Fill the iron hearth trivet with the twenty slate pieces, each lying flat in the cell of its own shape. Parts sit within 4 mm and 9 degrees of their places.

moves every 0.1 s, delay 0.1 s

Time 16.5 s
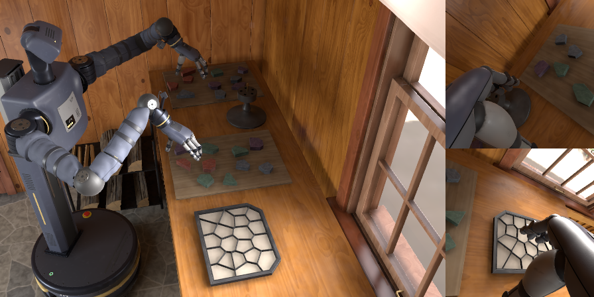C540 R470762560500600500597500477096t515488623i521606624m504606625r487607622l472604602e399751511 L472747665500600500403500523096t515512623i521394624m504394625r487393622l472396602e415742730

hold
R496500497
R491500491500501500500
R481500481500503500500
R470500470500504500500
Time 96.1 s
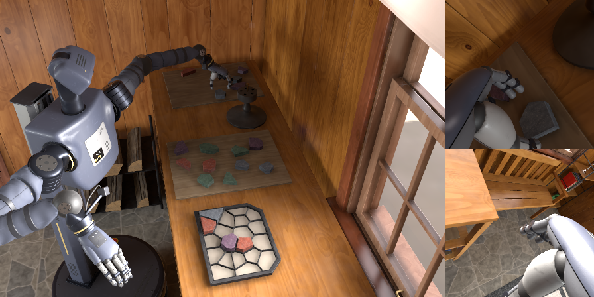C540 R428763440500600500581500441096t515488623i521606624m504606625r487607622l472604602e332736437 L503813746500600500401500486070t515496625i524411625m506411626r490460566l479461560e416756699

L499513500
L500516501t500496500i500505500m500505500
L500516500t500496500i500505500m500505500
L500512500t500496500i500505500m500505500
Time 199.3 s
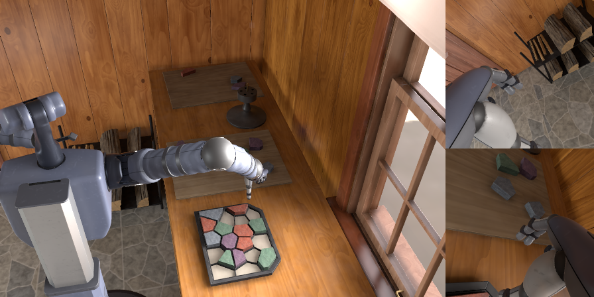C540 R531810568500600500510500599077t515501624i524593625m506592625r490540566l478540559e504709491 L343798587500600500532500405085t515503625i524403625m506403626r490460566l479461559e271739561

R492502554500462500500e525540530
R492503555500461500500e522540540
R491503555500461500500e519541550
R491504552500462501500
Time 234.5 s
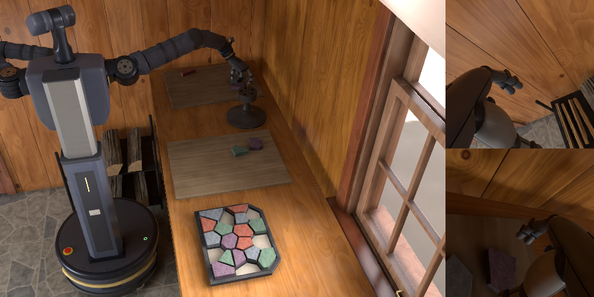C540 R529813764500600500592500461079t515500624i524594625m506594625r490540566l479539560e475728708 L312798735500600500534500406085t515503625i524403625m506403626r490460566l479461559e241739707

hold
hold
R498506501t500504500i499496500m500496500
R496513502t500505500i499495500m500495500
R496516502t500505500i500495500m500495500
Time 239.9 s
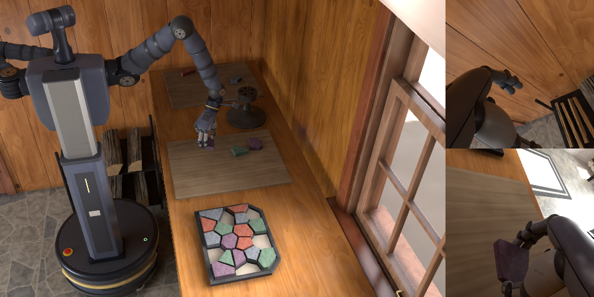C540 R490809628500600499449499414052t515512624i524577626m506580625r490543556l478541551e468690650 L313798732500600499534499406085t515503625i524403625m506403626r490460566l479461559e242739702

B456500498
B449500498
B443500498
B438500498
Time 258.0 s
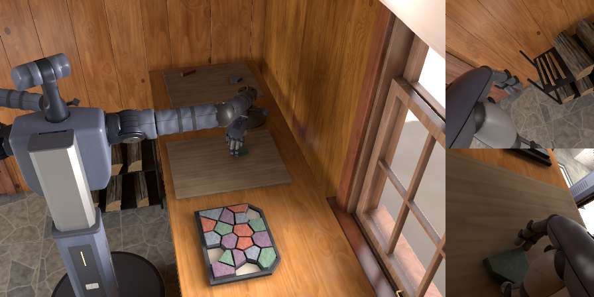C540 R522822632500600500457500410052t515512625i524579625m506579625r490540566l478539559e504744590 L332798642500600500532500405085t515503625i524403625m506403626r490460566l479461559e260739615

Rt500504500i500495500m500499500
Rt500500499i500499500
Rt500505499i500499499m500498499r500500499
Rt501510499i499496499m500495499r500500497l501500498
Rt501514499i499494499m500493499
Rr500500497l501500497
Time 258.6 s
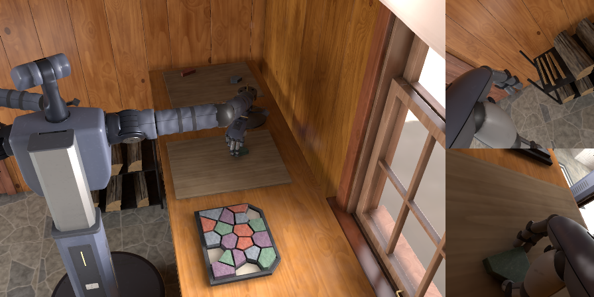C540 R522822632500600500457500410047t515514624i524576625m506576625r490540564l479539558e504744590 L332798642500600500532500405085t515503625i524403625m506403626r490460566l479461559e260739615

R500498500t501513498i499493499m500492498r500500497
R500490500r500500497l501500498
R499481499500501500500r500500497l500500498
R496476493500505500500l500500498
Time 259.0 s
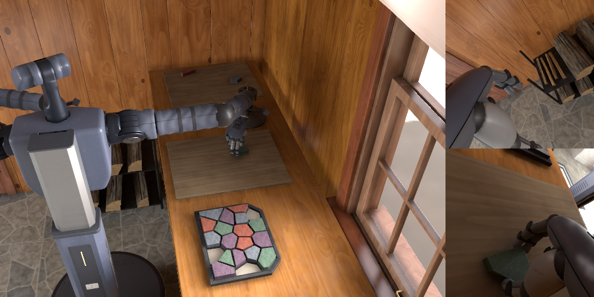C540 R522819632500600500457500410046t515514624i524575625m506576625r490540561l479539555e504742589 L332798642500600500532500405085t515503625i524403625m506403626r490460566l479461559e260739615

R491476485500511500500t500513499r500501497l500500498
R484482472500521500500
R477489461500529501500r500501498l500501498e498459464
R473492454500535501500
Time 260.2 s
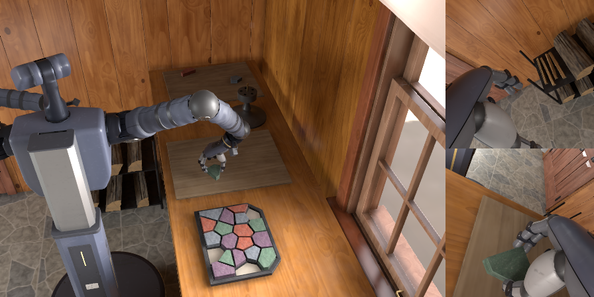C540 R492808581500600500403500524046t515514624i524575625m506575625r490542556l478541551e484699537 L332798642500600500532500405085t515503625i524403625m506403626r490460566l479461559e260739615

R478502467500525501500e481471508
R487502477500517500500e492476521
R494502486499511500500e497488514
R497502494e499496506
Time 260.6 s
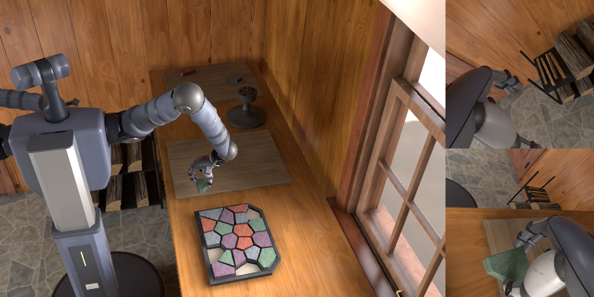C540 R484809568500600501416500555046t515514624i524575625m506575625r490542556l478541551e479690541 L332798642500600500532500405085t515503625i524403625m506403626r490460566l479461559e260739615

R499500498500501500500e500499503
R500499499
hold
hold
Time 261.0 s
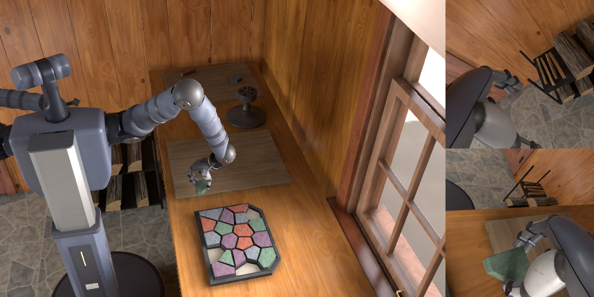C540 R483810567500600500418500557046t515514624i524575625m506575625r490542556l478541551e479690541 L332798642500600500532500405085t515503625i524403625m506403626r490460566l479461559e260739615

B494500500
B483500500
B471500501
B460500502
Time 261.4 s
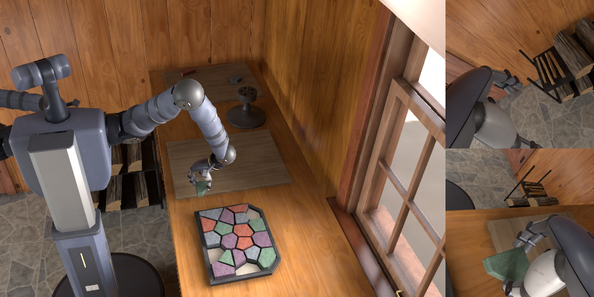C540 R484810563500600500418500557046t515514624i524575625m506575625r490542556l478541551e480690535 L333799638500600499532499405085t515503625i524403625m506403626r490460566l479461559e261739609

B451500502
B444500502
B439500502
B436500503
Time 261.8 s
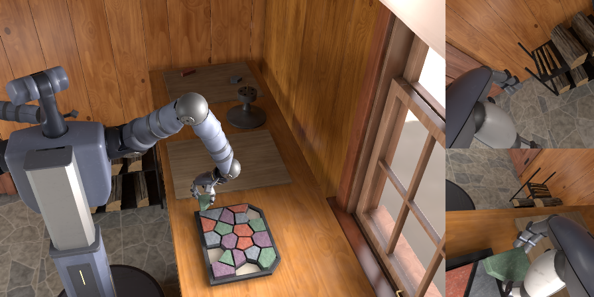C540 R488810541500600500418500557046t515514624i524575625m506575625r490542556l478541551e484690512 L337798615500600500533500405085t515503625i524403625m506403626r490460566l479461559e265739585

B435500503
B437500503
B442500502
B448500502
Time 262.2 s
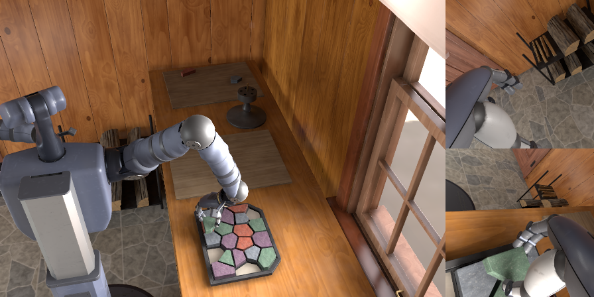C540 R493810514500600500417500556046t515514624i524575625m506575625r490542556l478541551e490690486 L341798587500600500533500406085t515503625i524403625m506403626r490460566l479461559e270739557

B456500502
B466500502
B477500501
B489500500
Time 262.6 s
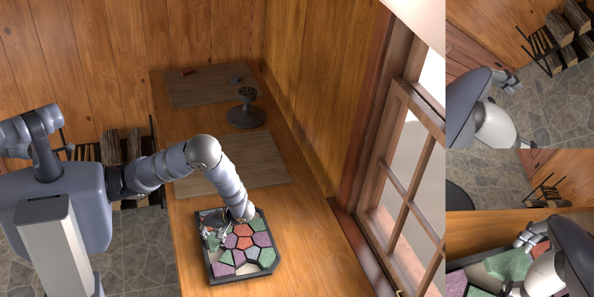C540 R497810497500600501417499556046t515514624i524575625m506575625r490542556l478541551e493690471 L344798569500600500534500406085t515503625i524403625m506403626r490460566l479461559e273739541

hold
hold
hold
hold
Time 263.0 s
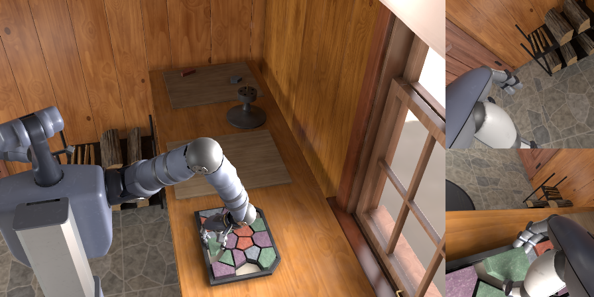C540 R497810497500600500417500556046t515514624i524575625m506575625r490542556l478541551e493690471 L344798569500600500534500406085t515503625i524403625m506403626r490460566l479461559e273739541

hold
hold
hold
hold
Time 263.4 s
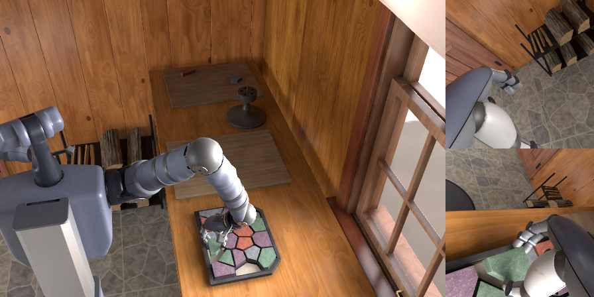C540 R497810496500600500417500556046t515514624i524575625m506575625r490542556l478541551e493690471 L345798568500600500534500406085t515503625i524403625m506403626r490460566l479461559e273739541

hold
R500504500
R500508500500501500500e507505505
R500509501e508505508
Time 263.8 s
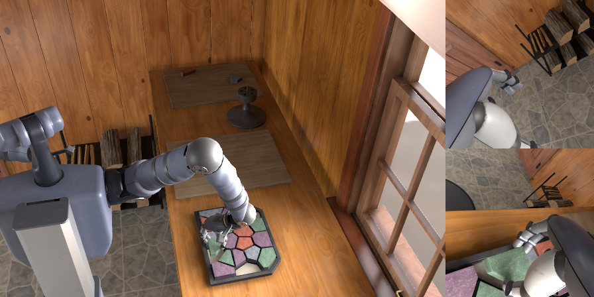C540 R497811496500600500417500556046t515514624i524575625m506575625r490542556l478541551e494691472 L344798568500600500534500406085t515503625i524403625m506403626r490460566l479461559e273739541

R500507501500501500500e507504507
Re503502504
hold
hold
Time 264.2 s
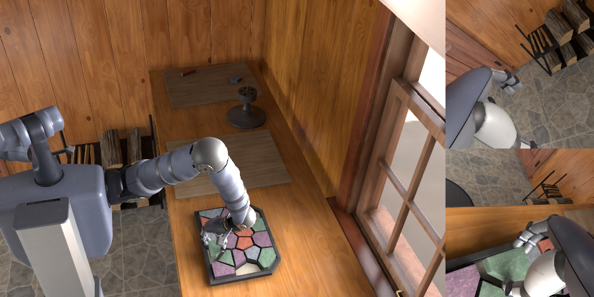C540 R497814497500600500418500557046t515514624i524575625m506575625r490542556l478541551e496692474 L345798569500600500534500406085t515503625i524403625m506403626r490460566l479461559e273739541

hold
R500504500500499501500
R501508500500499503500e510508507
R501509500e511508511
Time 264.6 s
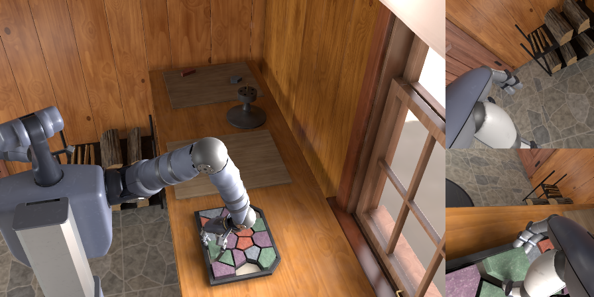C540 R497815497498600500417498556046t515514624i524575625m506575625r490542556l478541551e498694475 L344798569500600500534500406085t515503625i524403625m506403626r490460566l479461559e273739541

R501508501e508506509
R500505500e504504505
R499501500
hold
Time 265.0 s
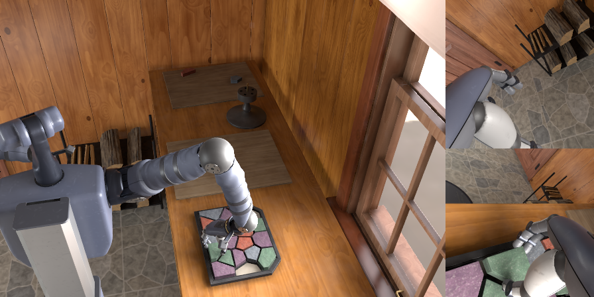C540 R497818497497600500417497556046t515514624i524575625m506575625r490542556l478541551e500696477 L345798569500600500534500406085t515503625i524403625m506403626r490460566l479461559e273739541

hold
R500500500t500510499i500495500m500495499
R500501500t500503500i500498500m500498500
R500500499t500499500i500501500m500501500
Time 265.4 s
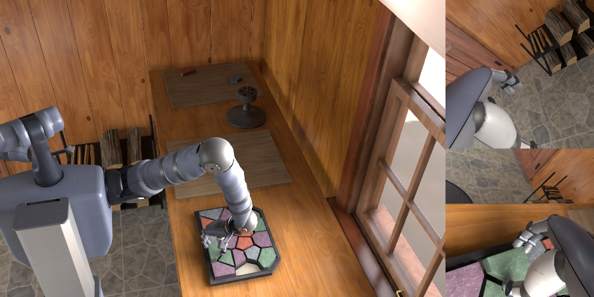C540 R497818497497600500417497556046t515514624i524575625m506576625r490542556l478541551e500696477 L345798569500600500534500406085t515503625i524403625m506403626r490460566l479461559e273739541

R500499499t500498500i499502500m500502500
R500498500t500497500i499503500m500503500
R500496500t500494500i500507500m500507500r500499502l500499501
R500493500t500492500i500511500m500511500r500499504l500499503
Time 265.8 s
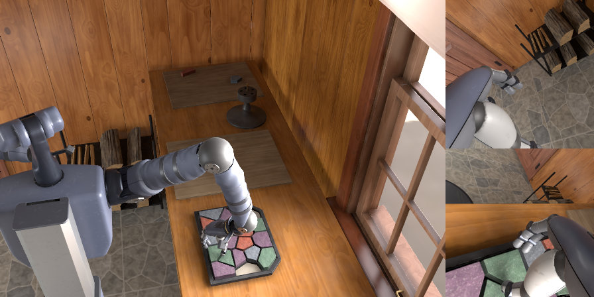C540 R497817497497600500417497556052t515511624i523578625m506579625r490542556l478541551e500695477 L345798568500600500534500406085t515503625i524403625m506403626r490460566l479461559e273739541

R500491501e496492507
R500488508500502500500t500497500i500505500r500499506l501499505e496489513
R499486518500505500500e494488512
R499489534500509500500r500499505l500500503
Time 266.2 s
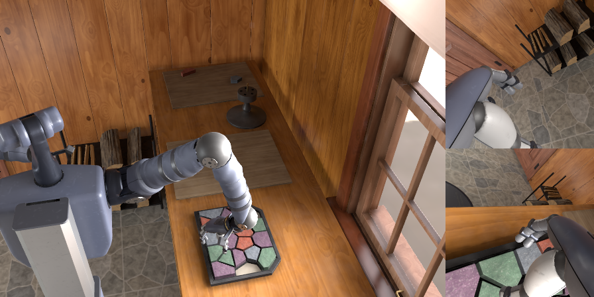C540 R497813499497600500419497558069t515504624i523588625m506588625r490541562l478540556e497690481 L345798568500600500534500406085t515503625i524403625m506403626r490460566l479461559e273739541

R500493548500513500500r500500502l500500502
R500495557500515500500r500500502
R499496561500516499500l501500501
R499496563501517499500l501500501
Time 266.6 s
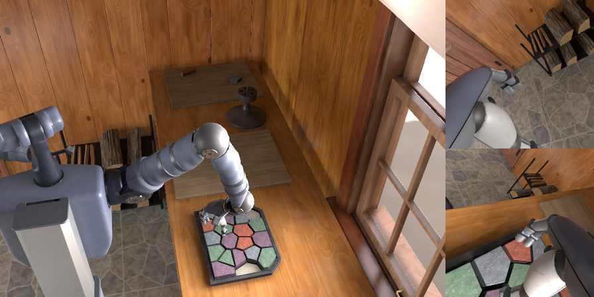C540 R497810520497600500431498573069t515504624i523588625m506589625r490540566l478539558e498689487 L345798568500600500534500406085t515503625i524403625m506403626r490460566l479461559e273739541

R499497562501518499500
R499498562501517499500
R500498563500517500500
R500498563500517500500
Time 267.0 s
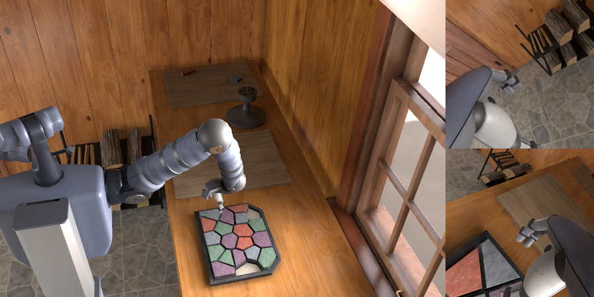C540 R497808547498600500452499587069t515504624i523588625m506589625r490540566l479539559e501691495 L344798568500600500534500406085t515503625i524403625m506403626r490460566l479461559e273739541

R500499563501517499500
R500500563501517499500
R500501563501517499500
R500501563500517499500
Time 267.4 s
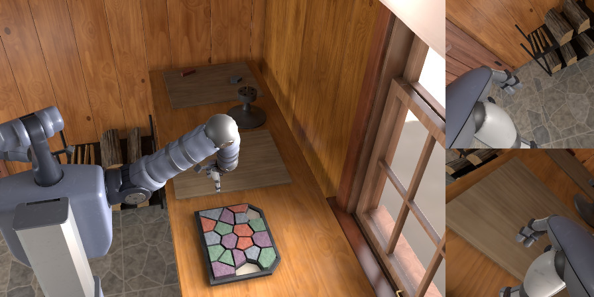C540 R496808575499600500475500597069t515504624i523588625m506589625r490540566l479539559e505697508 L345798568500600500534500406085t515503625i524403625m506403626r490460566l479461559e273739541

R500502562500517499500
R500503555501515499500
R500502544501512499500
R501502530501509499500
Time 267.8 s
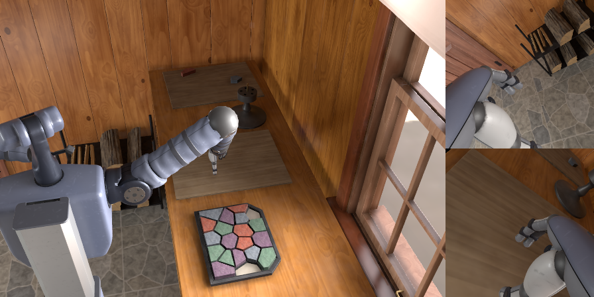C540 R496810599499600499498501600069t515504624i523588625m506589625r490540566l479539559e504702525 L344798569500600500534500406085t515503625i524403625m506403626r490460566l479461559e273739541

R501502518501506500500
R501501509
hold
hold
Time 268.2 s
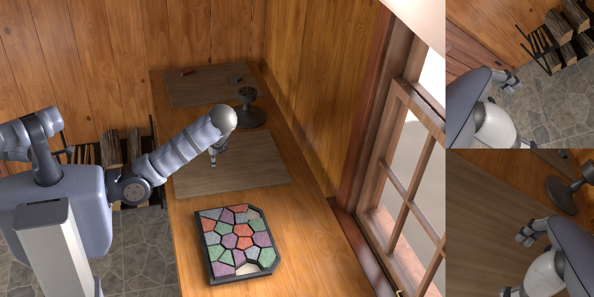C540 R496810606499600500505500600069t515504624i523588625m506589625r490540566l479539559e504704528 L345798569500600500534500406085t515503625i524403625m506403626r490460566l479461559e273739541

hold
B502500500
B506500500
B512500500
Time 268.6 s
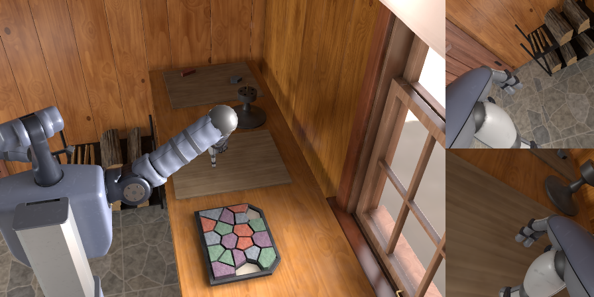C540 R496810607499600500505500600069t515504624i523588625m506589625r490540566l479539559e504705529 L344798569500600500534500406085t515503625i524403625m506403626r490460566l479461559e273739542

B519500500
B527500500
B533500500
B538500500
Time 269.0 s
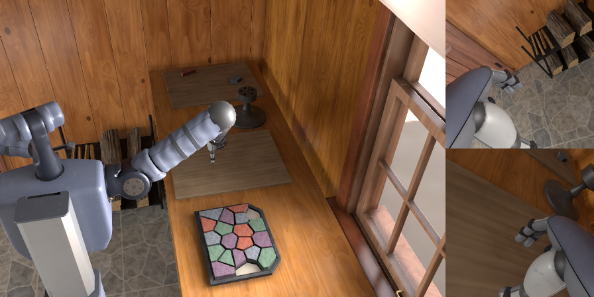C540 R494810616499600500505500600069t515504624i523588625m506589625r490540566l479539559e502705539 L343798578500600500534500406085t515503625i524403625m506403626r490460566l479461559e270739552

B544500500
B549500500
B554500500
B558500500
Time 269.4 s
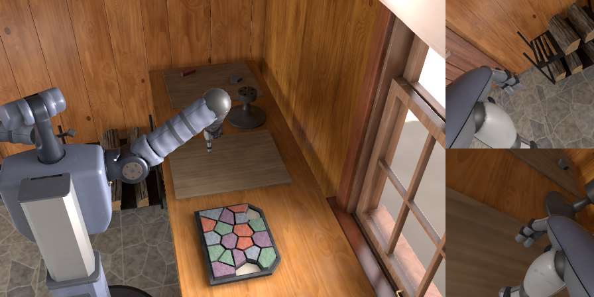C540 R490810635499600500505500600069t515504624i523588625m506589625r490540566l479539559e498705560 L339798597500600500534500406085t515503625i524403625m506403626r490460566l479461559e266739573

B562500500
B565500500
B568500500
B570500500
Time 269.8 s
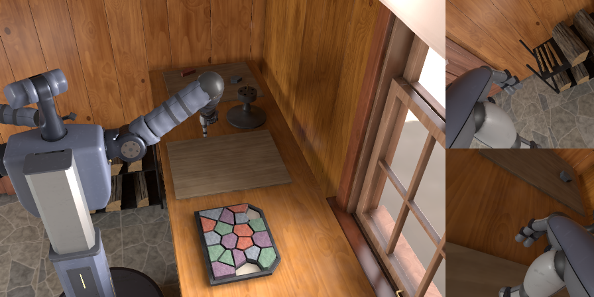C540 R485810663499600500505500600069t515504624i523588625m506589625r490540566l479539559e492705588 L333798625500600500534500406085t515503625i524403625m506403626r490460566l479461559e261739601

B572500500
B573500500
B573500500
B572500500
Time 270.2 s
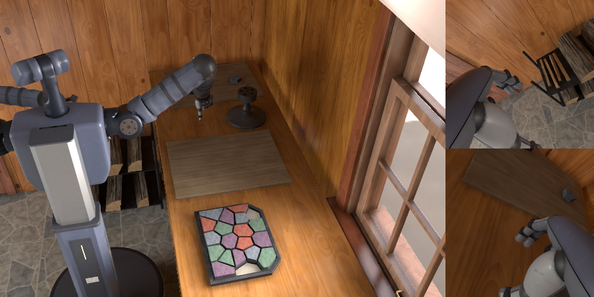C540 R479810694499600500505500600069t515504624i523588625m506589625r490540566l479539559e486705619 L327798656500600500534500406085t515503625i524403625m506403626r490460566l479461559e254739632

B571500500
B569500500
B567500500
B564500500
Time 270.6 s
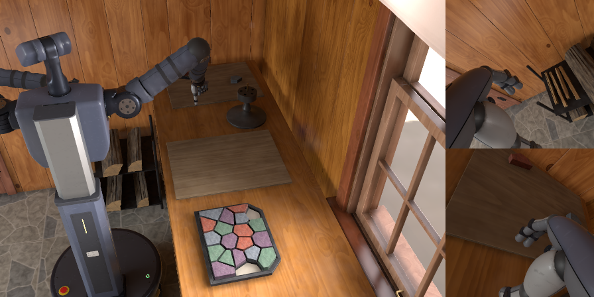C540 R473810720499600500505500600069t515504624i523588625m506589625r490540566l479539559e481704642 L321798683500600500534500406085t515503625i524403625m506403626r490460566l479461559e250739655

B560500500
B556500500
B552500500
B547500500
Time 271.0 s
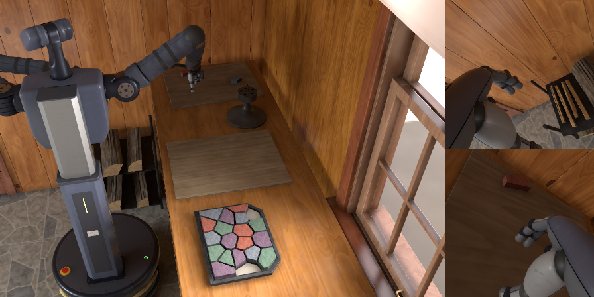C540 R467811749499600500505500600069t515504624i523588625m506589625r490540566l479539559e475704673 L316798712500600500534500406085t515503625i524403625m506403626r490460566l479461559e243739686

B542500500
B536500500
B530500500
B523500500
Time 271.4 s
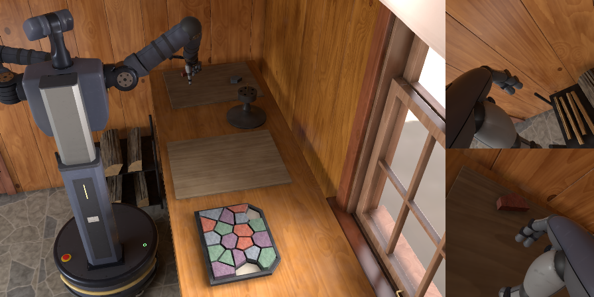C540 R464811767499600500505500600069t515504624i523588625m506589625r490540566l479539559e472704689 L312798729500600500534500406085t515503625i524403625m506403626r490460566l479461559e240739702

B517500500
B510500501
hold
hold
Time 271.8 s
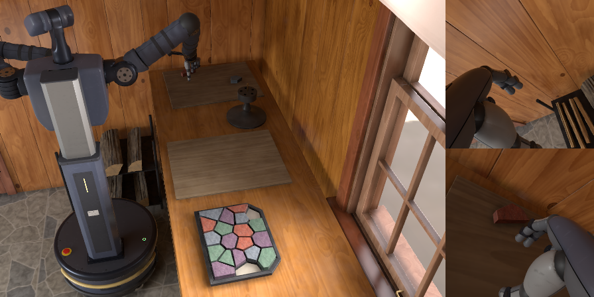C540 R462811773499600500504500600069t515504624i523588625m506589625r490540566l479539559e471704694 L311798735500600500534500406085t515503625i524403625m506403626r490460566l479461559e239739707

R501499499
R507498501
R515497503
R529497505
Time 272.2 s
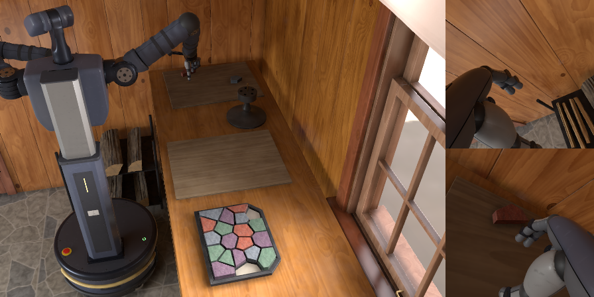C540 R465810773499600500504500600069t515504624i523588625m506589625r490540566l479539559e469702696 L311798735500600500534500406085t515503625i524403625m506403626r490460566l479461559e239739707

R542496506
R550497508
R553499509
R554501509
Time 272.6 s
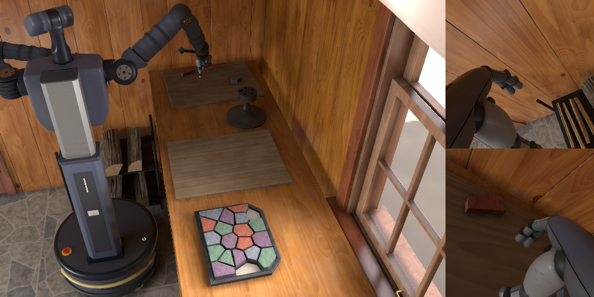C540 R483809776499600500504500600069t515504624i523588625m506589625r490540566l479539559e460701709 L311798735500600500534500406085t515503625i524403625m506403626r490460566l479461559e239739707

R555503508
R555504508
R553505508
R546506508
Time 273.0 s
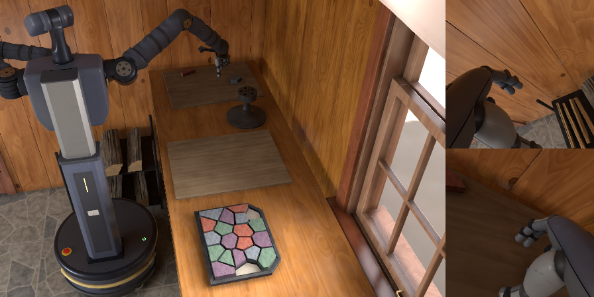C540 R507810780499600500504501600069t515504624i523588625m506589625r490540566l479539559e463716716 L311798735500600500534500406085t515503625i524403625m506403626r490460566l479461559e239739707

R538506507
R526505504
R516503502
R507501501e504508495
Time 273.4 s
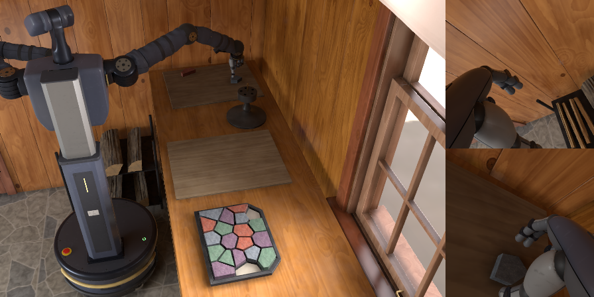C540 R521813782499600499504501600069t515504624i523588625m506589625r490540566l479539559e467730717 L311798735500600500534500406085t515503625i524403625m506403626r490460566l479461559e239739707

hold
R500499501
hold
hold
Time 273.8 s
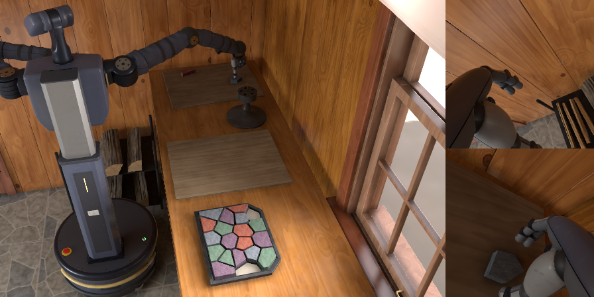C540 R523813782499600500504500600069t515504624i523588625m506589625r490540566l479539559e468730716 L311798735500600500534500406085t515503625i524403625m506403626r490460566l479461559e239739707

R500500500500501495500t500503500i500498500m500498500
R499500500500501489500t500504500e498480497
R497499501499500483500t500502500
R497500501499500479500t500504500i500498500m500498500
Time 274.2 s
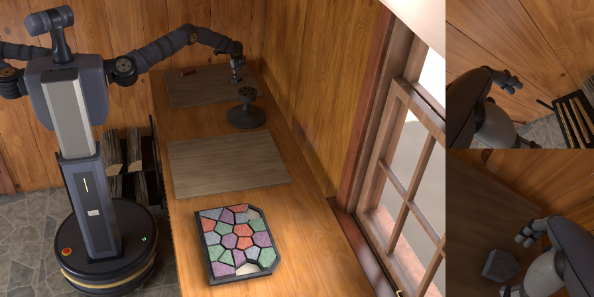C540 R523813782514599500505500600065t515507624i523587625m506587625r490540566l479539559e467723715 L311798735500600500534500406085t515503625i524403625m506403626r490460566l479461559e239739707

R498500501499500482500t501500500i501500500m500499500
R499500500499500489500t500499500
R500500500500500495500t500499500i500501500
R500501500500500498500
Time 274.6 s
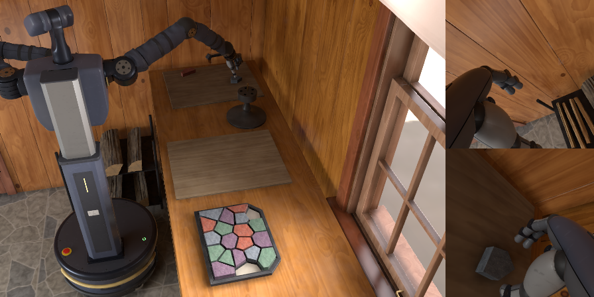C540 R523813783532595498505500600064t515507625i524586625m506586625r490540566l479539559e466718714 L311798735500600500534500406085t515503625i524403625m506403626r490460566l479461559e239739707

hold
hold
R499506500t500504500i500496500m500496500
R498512500500501501500i500495500m500495500
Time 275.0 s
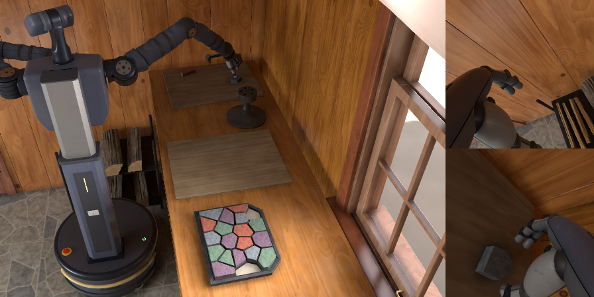C540 R523814783533594499505500600064t515508625i524586625m506586625r490540566l479539559e466718714 L311798735500600500534500406085t515503625i524403625m506403626r490460566l479461559e239739707

R499516499t500504500i500495500m500495500
R500515500t500504500i500495500m500495500
R500512499t500504500i500495500m500495500
R500508500t500504500i500495500m500495500
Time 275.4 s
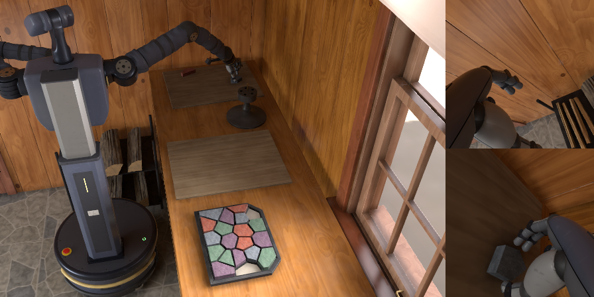C540 R523821782532595498506500600050t515514625i524579626m506578625r490540566l479539559e468723714 L311798735500600500534500406085t515503625i524403625m506403626r490460566l479461559e239739707

Rt500504500i500495500m500495500
Rt500499500i500495500m501500500
Ri500495500
Rt500502500i500499500m500499500
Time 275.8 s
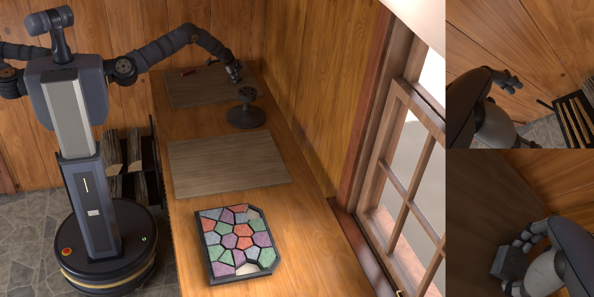C540 R523822783532595498506500600047t515513625i524573626m507577626r490540566l479539559e468724714 L311798735500600500534500406085t515503625i524403625m506403626r490460566l479461559e239739707

R499500499t500508499i500498499m500496499r500500499
Rt501514498i499496499m500493498r500500497l500500497
R500500500t501515498i499494499m500493498
Rt501513498r500500497l501500497
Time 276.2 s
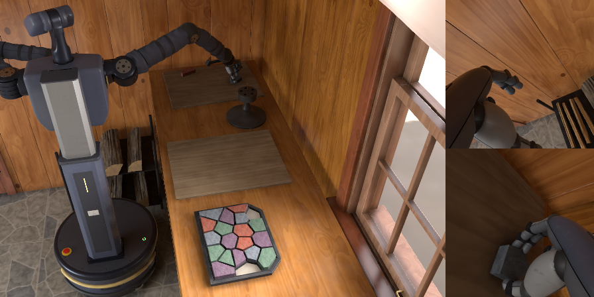C540 R522822782532595498506500600044t515516624i524573625m507575625r490540564l479540557e468724714 L311798735500600500534500406085t515503625i524403625m506403626r490460566l479461559e239739707

R500498500t501514498i499493499m500492498r500500497l501501498
R500490500l501501498
R499481499r500500497l500500498
R495476494500496499500
